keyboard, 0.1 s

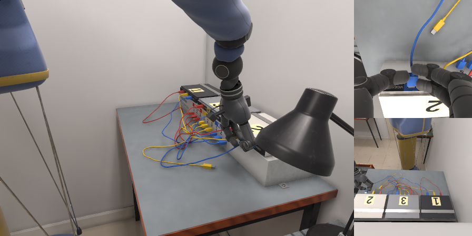R 194 349 667, 25 95 18, -33 -10 94, 6, tips 0 -18 160, 15 6 161, -15 16 162. Camera 464, 0 36 93, 100 1 0

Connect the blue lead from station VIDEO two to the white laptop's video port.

> d2 f2 x6
